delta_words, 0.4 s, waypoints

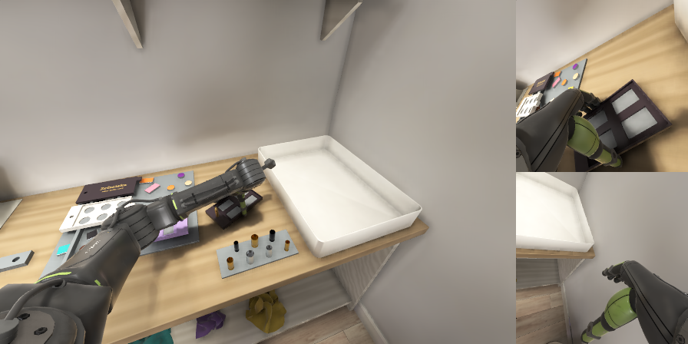R 418 304 125, 0 100 0, 39 0 92, 96, tips 15 -12 123, 21 106 124, 4 106 125, -13 107 122, -28 104 102. L -86 528 505, -1 100 -1, 72 0 -69, 91, tips 15 8 124, 21 -98 126, 4 -99 125, -13 -99 122, -27 -93 108. Base. Camera 546, 0 61 79, 100 0 0

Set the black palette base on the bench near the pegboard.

R right 0 L down 3 away 1 tipaway 0 close 14t500465502i500522502m500509500r500505500l499498499 B500500500
